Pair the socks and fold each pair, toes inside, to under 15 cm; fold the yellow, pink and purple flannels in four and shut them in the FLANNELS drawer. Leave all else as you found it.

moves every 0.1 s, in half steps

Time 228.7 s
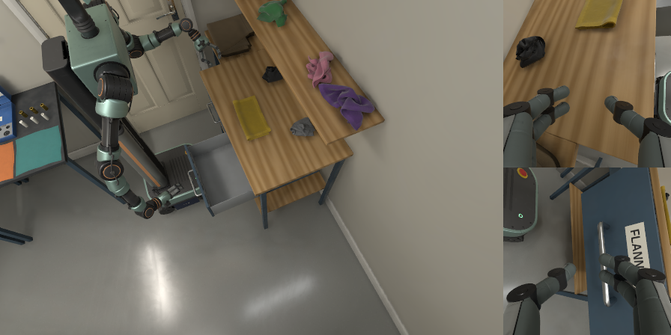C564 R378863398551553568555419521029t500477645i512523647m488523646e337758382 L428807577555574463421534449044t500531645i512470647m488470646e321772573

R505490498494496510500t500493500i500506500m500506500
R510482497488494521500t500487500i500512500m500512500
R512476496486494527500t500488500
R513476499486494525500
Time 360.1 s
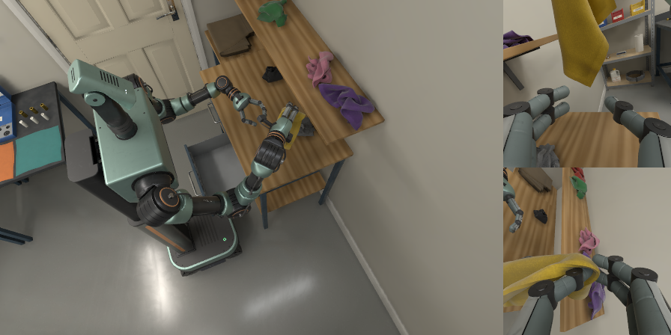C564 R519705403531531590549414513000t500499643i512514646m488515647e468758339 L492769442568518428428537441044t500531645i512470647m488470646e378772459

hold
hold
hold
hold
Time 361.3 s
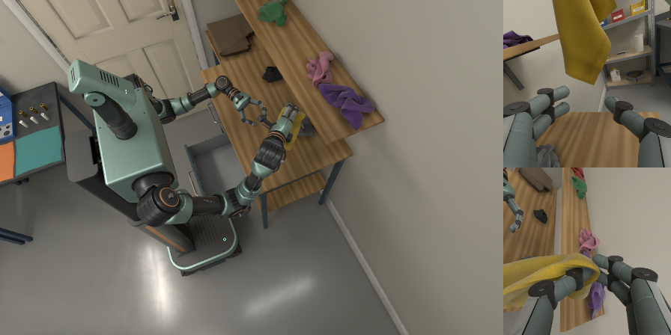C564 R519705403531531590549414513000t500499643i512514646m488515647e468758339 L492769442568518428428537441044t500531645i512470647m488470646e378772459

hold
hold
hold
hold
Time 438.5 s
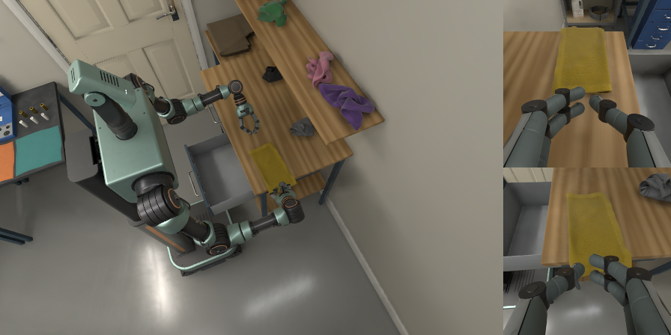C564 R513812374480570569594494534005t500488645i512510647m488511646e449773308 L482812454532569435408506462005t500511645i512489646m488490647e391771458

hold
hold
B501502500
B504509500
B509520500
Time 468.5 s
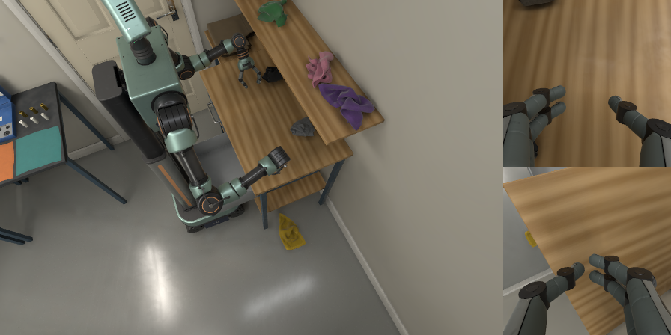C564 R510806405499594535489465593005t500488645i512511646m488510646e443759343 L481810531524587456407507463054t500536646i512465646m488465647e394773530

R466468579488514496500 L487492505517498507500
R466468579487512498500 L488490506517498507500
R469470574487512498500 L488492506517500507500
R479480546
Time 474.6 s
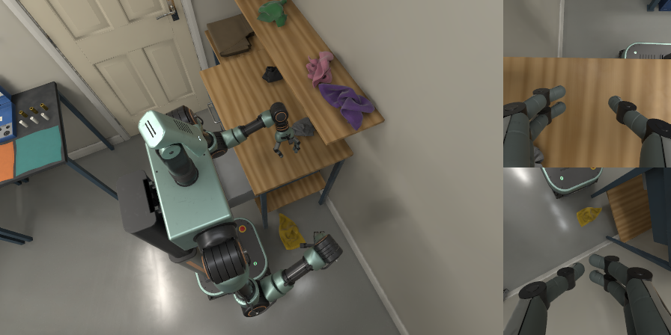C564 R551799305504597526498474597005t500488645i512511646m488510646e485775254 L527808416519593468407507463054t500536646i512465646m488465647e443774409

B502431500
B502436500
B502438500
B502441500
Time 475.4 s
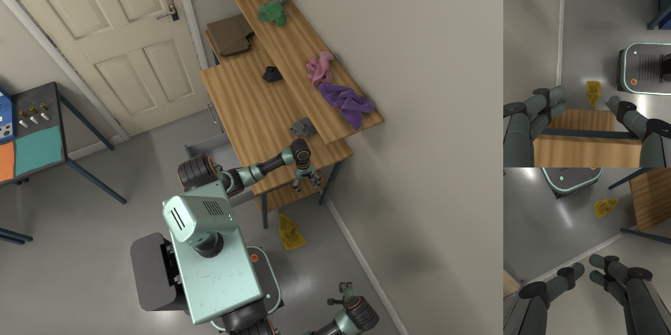C564 R569799259504597526498474597005t500488645i512511646m488510646e503775208 L545808371519593468407507463054t500536646i512465646m488465647e461774363

B501466500
B501472500
B501478500
B500485500
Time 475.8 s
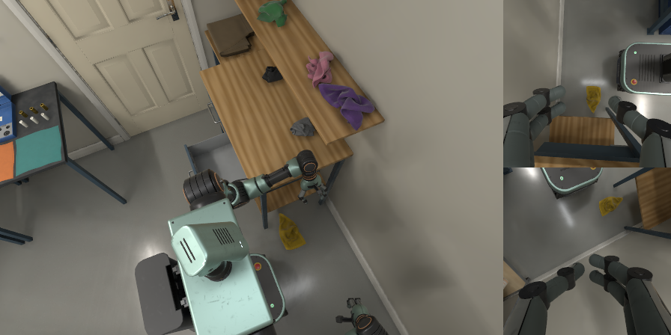C564 R574800247504597526498474597005t500488645i512511646m488510646e508775197 L550808359519593468407507463054t500536646i512465646m488465647e466774352

B500491500
hold
hold
hold
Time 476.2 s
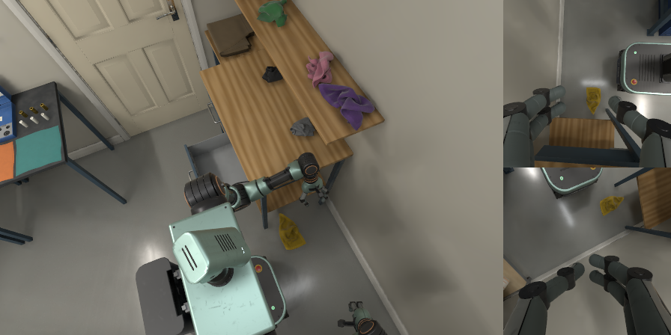C564 R575799245504597526498474597005t500488645i512511646m488510646e509775195 L551808357519593468407507463054t500536646i512465646m488465647e467774350

hold
hold
hold
hold
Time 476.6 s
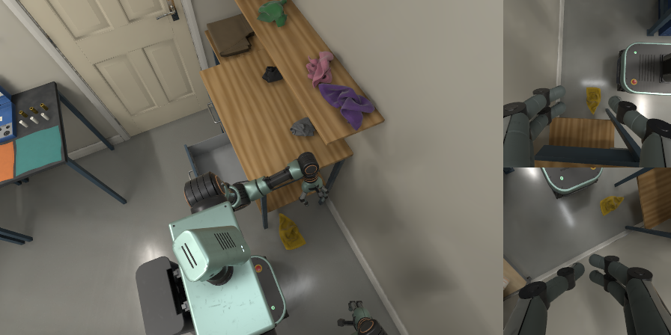C564 R575799246504597526498474597005t500488645i512511646m488510646e509775195 L551808357519593468407507463054t500536646i512465646m488465647e467774350

hold
L504496500514500504500
L511492498527500510500
L515488495532498513500
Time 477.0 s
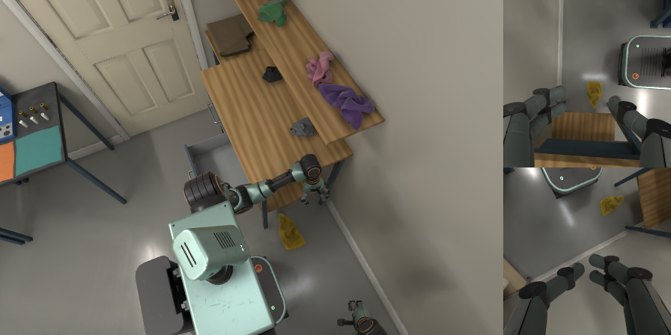C564 R575799246504597526498475597005t500488645i512511646m488510646e509775195 L552808358516596477407507464054t500536646i512465646m488465647e471775345

L515488495533498512500
L516488498533498512500
L513490499530500512500
L506494502519500507500
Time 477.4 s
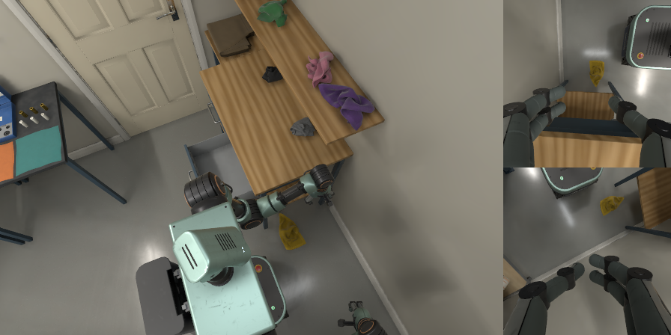C564 R575799245504597526498474597005t500488645i512511646m488510646e509775195 L555806357508600499407507464054t500536646i512465646m488465647e481774331

L500498500
hold
hold
hold
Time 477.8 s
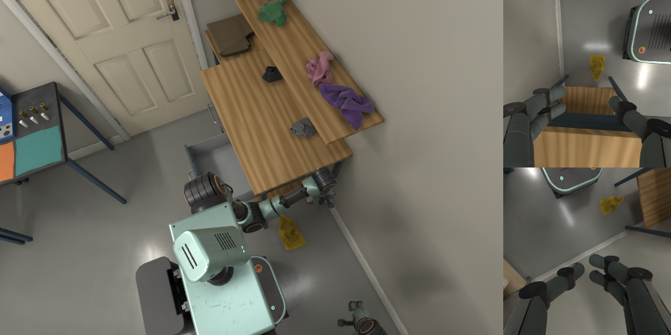C564 R575799246504597526498474597005t500488645i512511646m488510646e509775195 L556806357507600502407507465054t500536646i512465646m488465647e482773329

R498502499 L497502501
R498508499e502510501 L497508501e502510501
R497516501e502520501 L497516501e502518501
R497522501e503526502 L497522501e503526499
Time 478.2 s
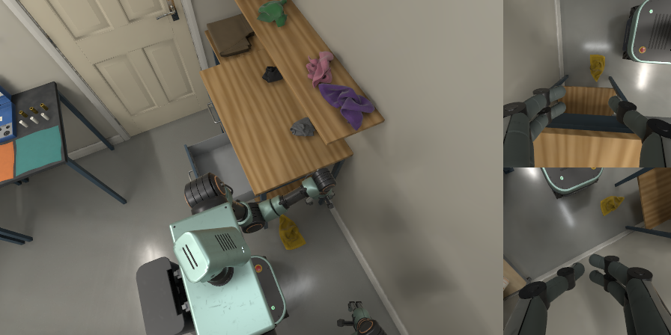C564 R575801245504597526498474597005t500488645i512511646m488510646e509777195 L556808357507600502407507465054t500536646i512465646m488465647e481775329

R499528502e503532502 L500528500e502530501
R498534499e503538502 L498534499e502536501
R498540499e502542501 L498540499e502542501
R497546501e499544502 L497546501e500544500
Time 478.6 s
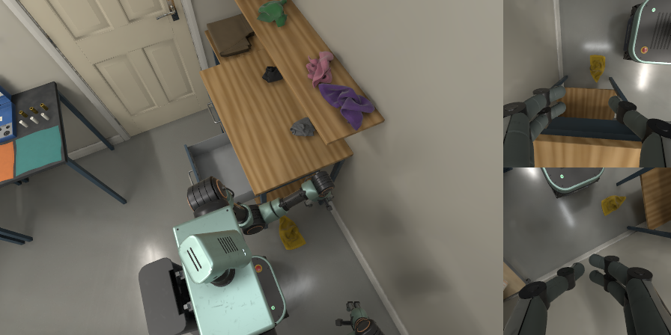C564 R575809245504597526498474597005t500488645i512511646m488510646e509784195 L556815357507600502407507465054t500536646i512465646m488465647e481783329

R497554501e495546504 L497554501e497544501
R497548501e496544502 L497550501e497542501
R498542499e499542502 L497544501e500542500
R498538499e502542501 L500538500e502540501
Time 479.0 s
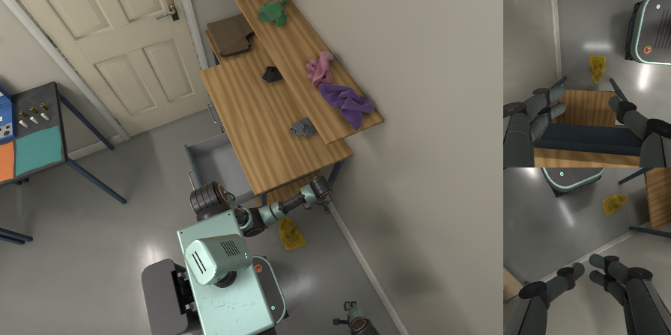C564 R575820246504597526498474597005t500488645i512511646m488510646e508793195 L556826358507600502407507465054t500536646i512465646m488465647e481792329

R498538499e502542501 L498538499e503540499
R497540501e501542503 L498540499e502542501
R497540501e501542503 L497540501e500542500
R497540501e502542501 L497538501e502542501
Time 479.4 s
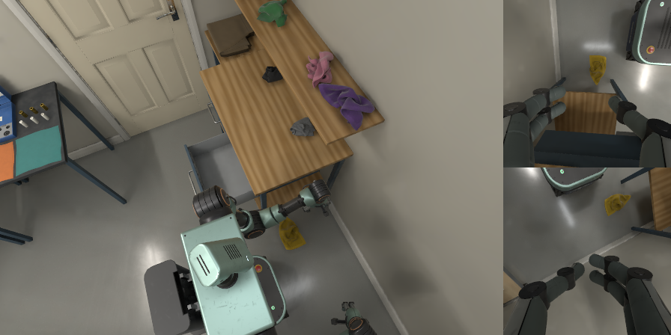C564 R575829246504597526498474597005t500488645i512511646m488510646e508802195 L556835357507600502407507465054t500536646i512465646m488465647e481801329

R498540499e502542501 L497540501e502542501
R498538499e502542501 L500540500e502542501
R498538499e503542502 L500538500e502542501
R499542502e501544503 L497542501e502544501
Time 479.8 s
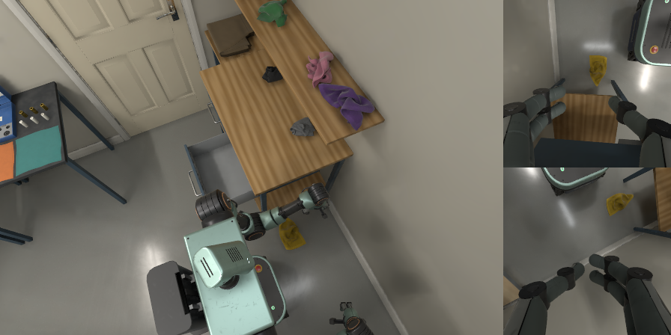C564 R575838245504597526498474597005t500488645i512511646m488510646e508811195 L556844358507600502407507465054t500536646i512465646m488465647e481810329

R499540502e501542503 L497540501e500542500
R497540501e502542501 L497540501e500542500
R498538499e503542499 L498538499e503542499
R498540499e502542501 L498542499e503542499
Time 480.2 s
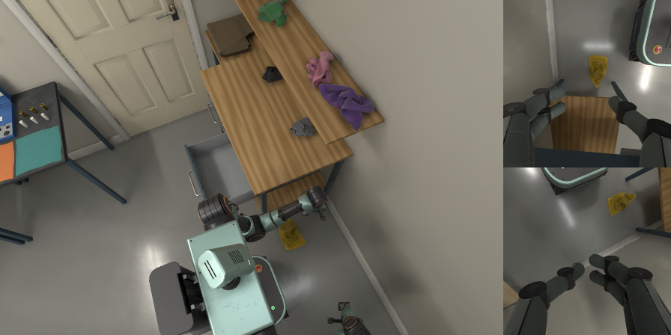C564 R575846246504597526498474597005t500488645i512511646m488510646e508820195 L555853358507600502407507465054t500536646i512465646m488465647e481819329

R498542499e501544503 L500542500e502542501
R497540501e501542503 L499538502e502540501
R497542501e501542503 L497542501e500542500
R500540500e502542501 L497542501e500542500
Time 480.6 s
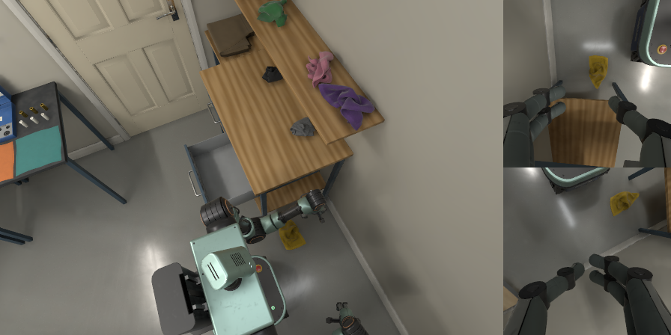C564 R575856246504597526498474597005t500488645i512511646m488510646e508829195 L556862358507600502407507465054t500536646i512465646m488465647e481828329

R498538499e502542501 L498540499e503542499
R498540499e502542501 L500540500e503542499
R497538501e502542501 L498538499e503540499
R499540502e502542501 L497540501e500542500
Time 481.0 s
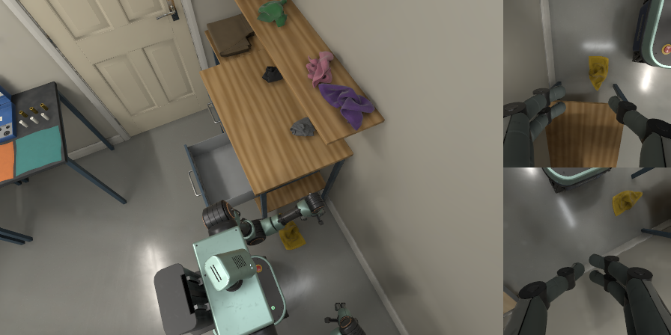C564 R575864245504597526498474597005t500488645i512511646m488510646e508838195 L556871358507600502407507465054t500536646i512465646m488465647e481837329

R499540502e501542503 L497540501e500542500
R498542499e502542501 L499542502e500542500
R498540499e502542501 L500540500e502540501
R498538499e502542501 L498538499e503542499
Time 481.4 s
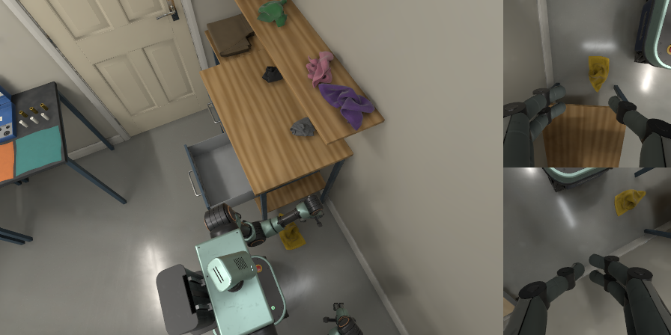C564 R575873246504597526498474597005t500488645i512511646m488510646e508847195 L556880358507600502407507465054t500536646i512465646m488465647e481846329

R500538500e502542501 L498538499e501542498
R500540500e502542501 L498540499e500542500
R497542501e501542503 L500542500e500542500
R497540501e501542503 L499540502e502542501
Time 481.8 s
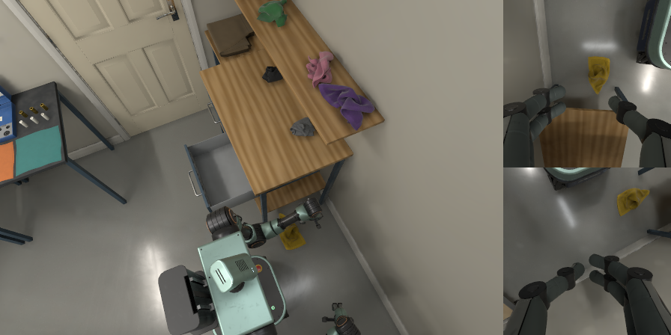C564 R575882246504597526498474597005t500488645i512511646m488510646e508856195 L556889357507600502407507465054t500536646i512465646m488465647e481855329

R498540499e502542501 L497540501e502542501
R500538500e503542499 L497540501e500542500
R498536499e504542500 L498536499e503542499
R498528499e507542500 L500528500e504540500
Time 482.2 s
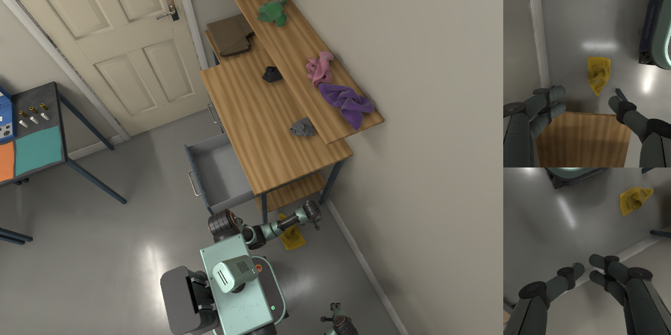C564 R575891245504597526498474597005t500488645i512511646m488510646e509865195 L555897358507600502407507465054t500536646i512465646m488465647e481864329

R499520502e504532500 L500520500e504530500
R499514502e503518502 L500514500e502518501
Re501508503
R498502499 L497502501
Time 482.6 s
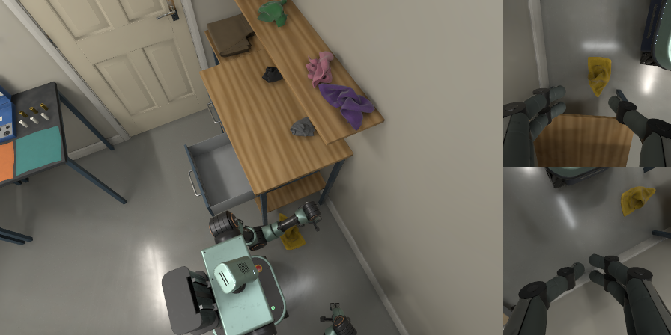C564 R575894246504597526498474597005t500488645i512511646m488510646e509870195 L556901358507600502407507465054t500536646i512465646m488465647e482868329

hold
hold
hold
R498502499 L498502499
R498506499e499506502 L498506499e501506498
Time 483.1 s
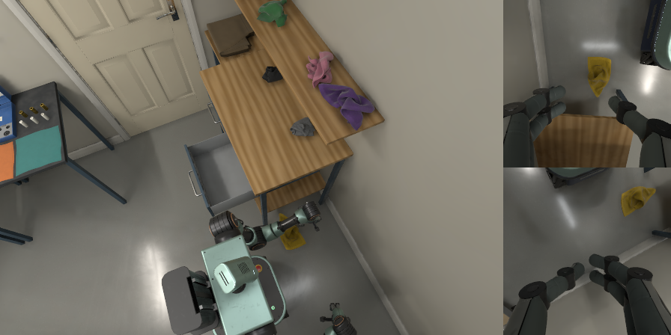C564 R575895245504597526498474597005t500488645i512511646m488510646e509870195 L555901358507600502407507465054t500536646i512465646m488465647e482868329

R500512500e501514503 L498512499e500514500
R499520502e501522503 L500520500e502522501
R499526502e501530503 L500526500e502528501
R497532501e502536501 L499534502e502536501
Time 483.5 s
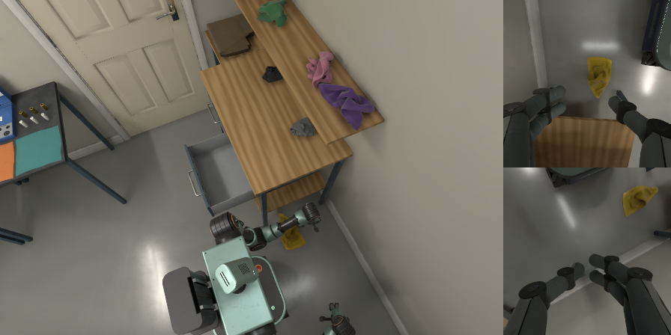C564 R575900246504597526498474597005t500488645i512511646m488510646e509874195 L556906357507600502407507465054t500536646i512465646m488465647e482872329

R498538499e502540501 L497538501e500540500
R498546499e499544502 L497546501e500544500
R500550500e496544502 L500550500e498544499
R500550500e496544502 L500550500e498544499
